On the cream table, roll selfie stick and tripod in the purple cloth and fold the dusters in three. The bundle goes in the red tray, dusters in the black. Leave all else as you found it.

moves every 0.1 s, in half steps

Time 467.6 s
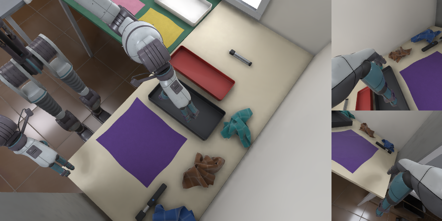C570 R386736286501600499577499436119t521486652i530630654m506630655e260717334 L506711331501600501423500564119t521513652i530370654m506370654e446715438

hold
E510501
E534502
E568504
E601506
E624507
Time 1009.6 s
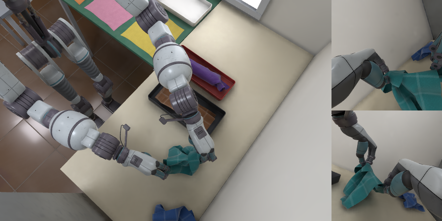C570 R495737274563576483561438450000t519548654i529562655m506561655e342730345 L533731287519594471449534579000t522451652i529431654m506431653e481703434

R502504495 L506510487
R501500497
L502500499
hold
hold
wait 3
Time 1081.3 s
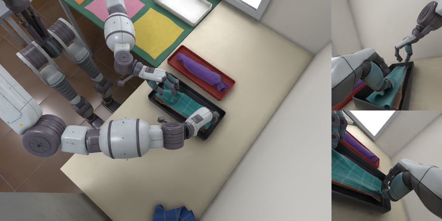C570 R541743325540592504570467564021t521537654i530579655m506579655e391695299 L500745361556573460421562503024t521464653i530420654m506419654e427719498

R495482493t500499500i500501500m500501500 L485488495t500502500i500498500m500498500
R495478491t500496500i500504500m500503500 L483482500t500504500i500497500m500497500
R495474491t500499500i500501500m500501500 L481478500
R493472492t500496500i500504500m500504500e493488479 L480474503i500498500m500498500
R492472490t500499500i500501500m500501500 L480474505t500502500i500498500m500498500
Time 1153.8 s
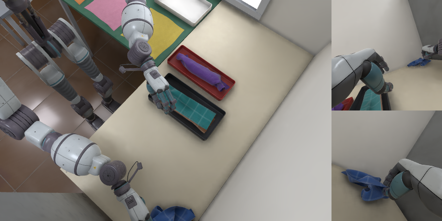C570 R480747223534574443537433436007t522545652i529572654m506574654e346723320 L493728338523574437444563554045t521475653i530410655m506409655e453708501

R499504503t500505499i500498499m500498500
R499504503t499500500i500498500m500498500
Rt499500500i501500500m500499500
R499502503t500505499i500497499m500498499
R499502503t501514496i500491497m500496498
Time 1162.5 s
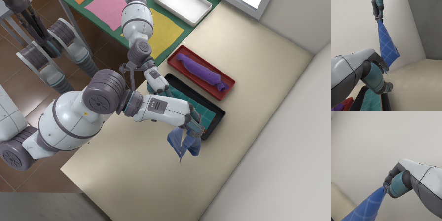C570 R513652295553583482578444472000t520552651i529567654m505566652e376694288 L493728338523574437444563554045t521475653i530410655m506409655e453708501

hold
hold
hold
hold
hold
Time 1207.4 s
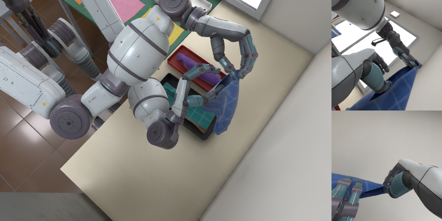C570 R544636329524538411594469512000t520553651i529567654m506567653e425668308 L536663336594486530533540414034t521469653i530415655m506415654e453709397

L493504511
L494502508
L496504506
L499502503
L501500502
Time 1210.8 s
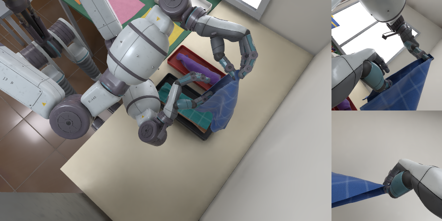C570 R544636329524538411594469512000t520553651i529567654m506567653e425668308 L531680337597487520523538411027t522466653i530418655m506418654e446716406

L496520499499502503500
L496520499499504503500
L494518500
L494518502498504501500
L496514499
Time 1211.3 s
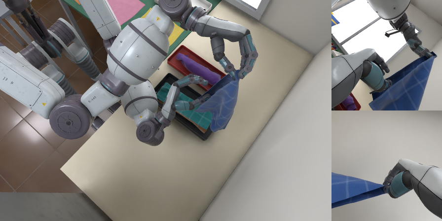C570 R544636329524538411594468512000t520553651i529567654m506567653e425668308 L530685337598489517520538409027t522466653i530418655m506418654e444717407

L497512499498502501500
hold
hold
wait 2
L500502500i500501500m500501500
L497504499500502500500t500499500i500502500
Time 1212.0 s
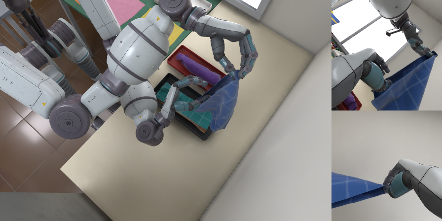C570 R544636329524538411594468512000t520553651i529567654m506567653e425668308 L529686337598489517519537409027t522466653i530418655m506418654e444718407

L497508497t500497499
L495510498498502501500t500499500m500501500
L497510497498502501500t500498500i500502500
L495510498498504501500t500495499i500504499m500501500
L497510497t500499500i500501500
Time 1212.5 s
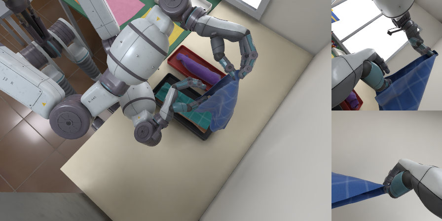C570 R544636329524538411594468512000t520553651i529567654m506567653e425668308 L528689336598490514517536408020t522461653i530422654m506420654e442718407

L494510496498502501500m500501500
L496508495498502501500t499500500i500501500
L496508495498504501500t499500500i501500500m500501500
L497510497t500498500i500501500
L495510498498502501500t500500501m500501500
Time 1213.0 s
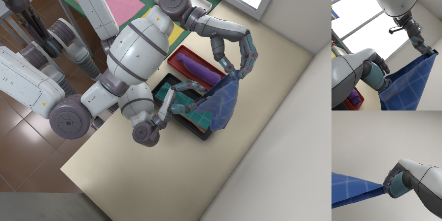C570 R544636329524538411594468512000t520553651i529567654m506567653e425668308 L527691335599490512515535408019t521461653i530422654m506421654e441719408

L495510498498502501500t500499500i500501500
L494508496t500501500m500501500
L494510496500504500500
L497510497
L497508499499502503500i500499500
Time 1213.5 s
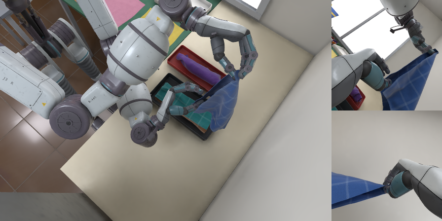C570 R544636329524538411594469512000t520553651i529567654m506567653e425668308 L526694334599490510513534407019t521462653i530423654m506422654e440719408

L497504499t500499500
hold
hold
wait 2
L499502498t500499500
L497504499t500496499i500503499m500501500
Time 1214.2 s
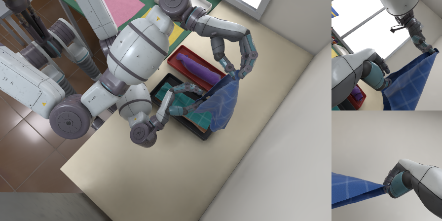C570 R544636329524538411594469512000t520553651i529567654m506567653e425668308 L526694334599491510512534407018t521461653i530422654m506422654e439719408

L494504500t500499500i499500500m500499500
L492504501t500497499i500502500m500501500
L491504499t500501501i500499501
L493506498t500499500m500501500
L493506498t500495499i500503499m500501500
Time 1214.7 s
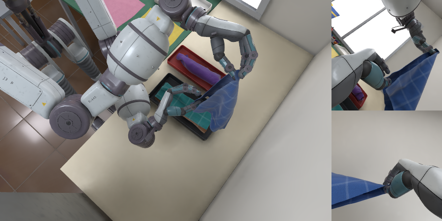C570 R544636329524538411594468512000t520553651i529567654m506567653e425668308 L524696333599491510512534407016t521459653i530423655m506423654e438720408

L493506498t500501500i500501500m500499500
L493504498i500501500m500501500e506500504
L493504498t500503501e513498508
L494504500m500502500
L496504499
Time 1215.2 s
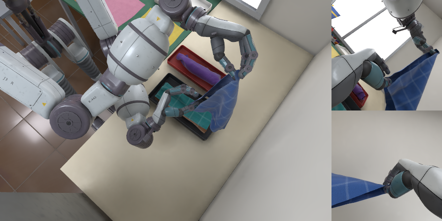C570 R544636329524538411594469512000t520553651i529567654m506567653e425668308 L522697333599491510512534407015t521460653i530425655m506424654e439720408

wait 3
L500500500
hold
hold
L497498499
L496496499
L495494498
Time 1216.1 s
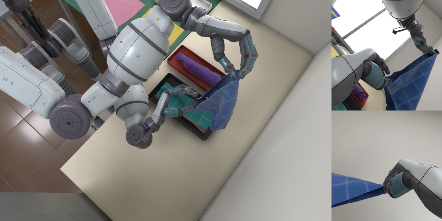C570 R544636329524538411594468512000t520553651i529567654m506567653e425668308 L521697333599491510512534407014t521459653i530425655m506425654e439720408

L495496498t500498500i500501500
L496496495t500495499i500503499m500501500
Lt500498500i500503500m500502500
L499500496t500497499i500502500m500501500
L501502496t501493498i500504499m500502499
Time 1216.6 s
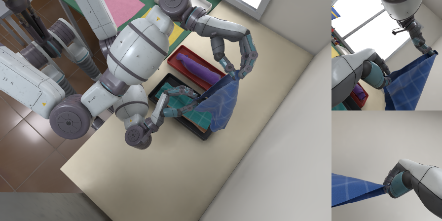C570 R544636329524538411594468512000t520553651i529567654m506567653e425668308 L521696332599491510512534407009t521456653i530427654m506426654e439720408

L501502496t500499500i500501500m500502500
L501500496t500499501i500503501m500504501
L501502496t499500501i500502501
Lt500497501i500505500m500505500
Lt500496500i500506499m500506499
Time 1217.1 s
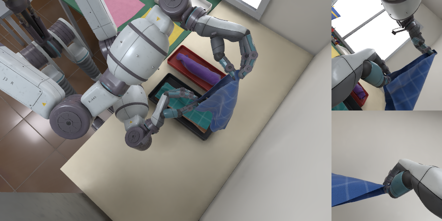C570 R544636329524538411594468512000t520553651i529567654m506567653e425668308 L521696331599491510512534407000t522452653i530432655m506432655e439719407

Lt500496500i500506500m500506500
L500500500t500495500i500506500m500505500
Lt500494500i500506499m500505500
L499500498t500495498i500506498m500501499
Lt501486495i499511496m500504498
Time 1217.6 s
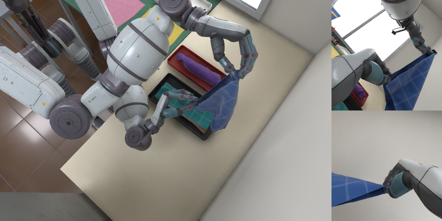C570 R544636329524538411594469512000t520553651i529567654m506567653e425668308 L521696331599491510512534407000t521452654i530435656m506437655e439719407

Lt502479493i499515495m500506497
Lt503476492i498517494m501507497
hold
hold
Lm500506497
hold
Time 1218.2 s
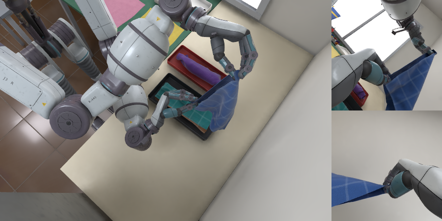C570 R544636329524538411594469512000t520553651i529567654m506567653e425668308 L521696331599491510512534407000t520451654i528435655m506438654e439719406

hold
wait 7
R500502500502498499500 L498500505502502499500
R501504502504494501500 L495498510503502501500
R501506502510492503500 L489498517506504504500
R501506502512490504500 L486494520506504506500
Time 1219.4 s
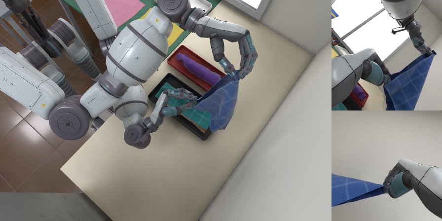C570 R544637329526539412594469514000t520553651i529567654m506567653e424669307 L520696332599492509511535407000t520451654i528435655m506438654e438721409

R503506501512488504500 L483494523506506506500
R503508503512488504500 L485494524506504506500
R503508503514488504500 L485494522508504506500
R503510503514488504500 L485494524508504504500
R503510501514488504500 L485496524508506504500
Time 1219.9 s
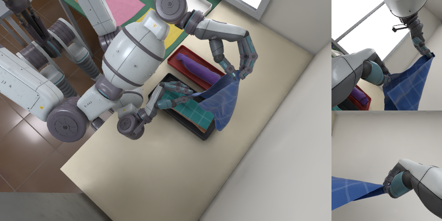C570 R545639330533550420593470520000t520553651i529567654m506567653e422671306 L516695337600498504505542409000t520451654i528435655m506438654e436724419

R503508501513488502500 L485494522506506506500
R503508503511488502500 L485494522506504506500
R503508503512488504500 L486492522508504506500
R503510503514488504500 L486494522508504506500
R504510501514488504500 L488492521508506506500
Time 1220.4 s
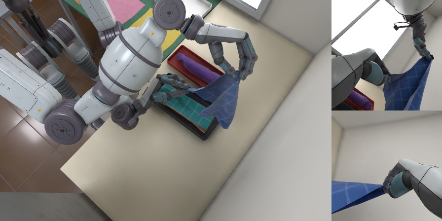C570 R546642331539559430592471527000t520553651i529567654m506567653e420673305 L513694343600503499498547412000t520451654i528435655m506438654e433727428

R504510501514488504500 L489492523508506506500
R503508501514488504500 L489490523508506506500
R503510501514488504500e492500488 L486490522506504506500
R503510501512488504500 L486492522508504506500
R504508499514488504500 L488492521508504506500e502502535
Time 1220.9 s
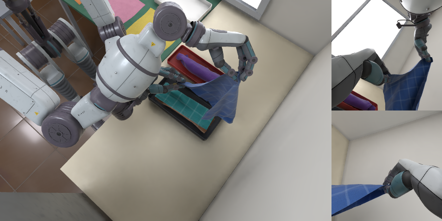C570 R547645332544569442590470533000t520552651i529567654m506567653e417674303 L509692349599509495490553416000t520451654i528435655m506438654e432728437

R504508501514488504500 L488492521509506507500
R505510502515488505500 L489492523509506507500
R503512503512488504500 L490492520509506507500
R503510501512488504500e493498486 L492488520508506506500
R504512499512488504500e490490478 L491488518509506507500
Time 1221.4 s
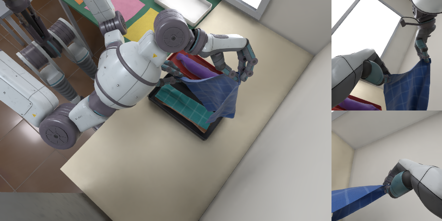C570 R549648333547576455587470539000t520552651i529567654m506567653e416674301 L507689354598516490482559421000t520451654i528435655m506438654e431729446

R506512500514488504500e491486474 L492488520509506507500
R505512502514488504500e489486476 L494486519509506507500
R503514501514488504500e490494482 L492490520509506507500
R504512501512488504500 L492488520509506507500
R504512501512490504500 L492488520509506507500
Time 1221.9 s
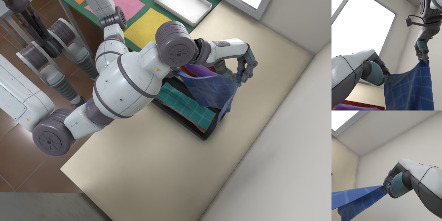C570 R550651334548582468584468544000t520552651i529567653m506567653e413672296 L505687358596523487475563426000t520451654i528435655m506438654e431729453

R505512502511490502500 L494488519509506507500
R505514502513488502500 L496490518512506509500
R504516501514488504500 L496490518512508509500
R504518501512490504500 L497490516510508509500
R504520501512490504500 L499492515510508509500
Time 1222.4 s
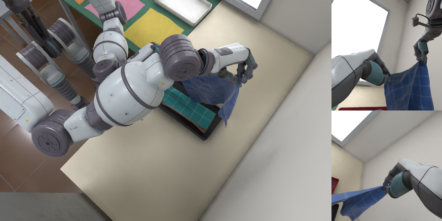C570 R551655335548586481581466548000t520552651i529567653m506567653e412673296 L503685363593532484466567434000t520451654i528435655m506438654e431728460

R505522502511490502500 L500494517512506509500
R504522501511490502500 L500492517512506509500
R505522502510490503500 L499492515510508509500
R504520501512490504500 L499490515510508509500
R505520502512490504500 L497492516512508509500
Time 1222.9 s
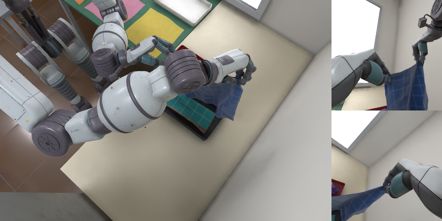C570 R552660336546588493577464552000t520552651i529567653m506567653e412674296 L503683366589541481456569443000t520451654i528435655m506438654e431728466

R505520502511490502500 L499494515512508509500e510494522
R505522502510490503500 L499494515512508509500e512492521
R504524501510490503500 L501494515512508511500e511492519
R505522502510492503500 L503494514512508511500e510492518
R505528502510492503500 L505496513512508511500e510492518
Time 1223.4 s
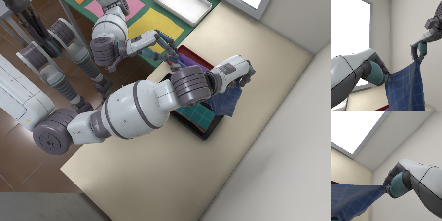C570 R553666337543590506573461555000t520552651i529566653m506567653e412676298 L502682370583552480446570454000t520451654i528435655m506438654e433726472

R505532502510492503500 L504498511512508511500e512494515
R505526502509492501500 L506496511510508511500e514494514
R505528502510492503500 L506498511510508511500
R505528502510492503500 L506496511512508509500
R504528501508492504500 L504496511512508509500
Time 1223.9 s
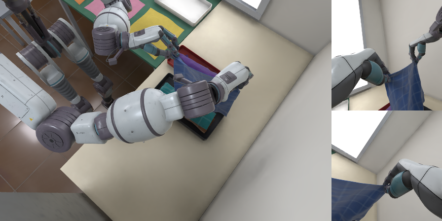C570 R555674338540590517570458557000t520552651i529566653m506567653e412678300 L503682373577561480437569466000t520451654i528435655m506438654e437724475

R505528502507494502500 L504496511512508511500
R505524502507494502500 L503498509510506509500
R503516501 L502498506506506506500
R500508500503498501500 L501500504
hold
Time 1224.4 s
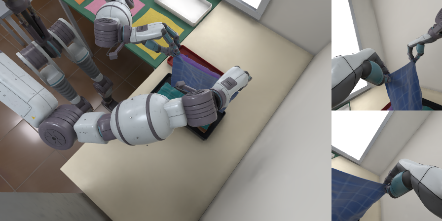C570 R555679339538590523569456558000t520552651i529566653m506567653e413679302 L504681375572567481431567474000t520451654i528435655m506438654e439723478

hold
hold
hold
hold
hold
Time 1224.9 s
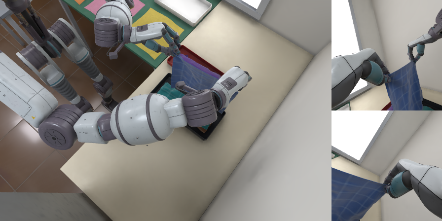C570 R555679339538590523569456558000t520552651i529566653m506567653e413679302 L504681375572567481431567474000t520451654i528435655m506438654e439723478

hold
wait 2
R500502500500498500500 L498500501501498502500
L498500501501496502500
R499502503500498500500 L497500503500492500500
R497500503500498500500 L495500504500490500500
